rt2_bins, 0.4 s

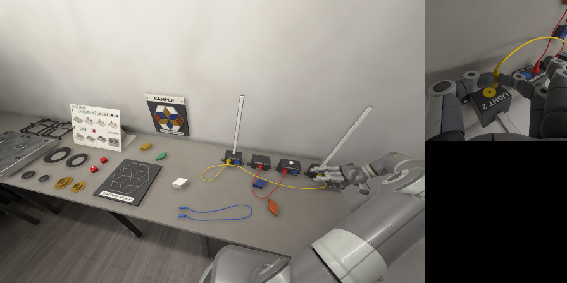R 570 -353 58, 8 57 -82, 3 82 58, 3, tips 0 -16 156, 30 95 177, 0 11 159, -30 95 176. Base. Camera 24 172 752, 73 15 -67, 19 -98 0

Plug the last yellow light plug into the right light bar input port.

0 132 127 118 128 128 129 255 128 128 128 128 128 128 128 128 128 128 128 128 128 128 128
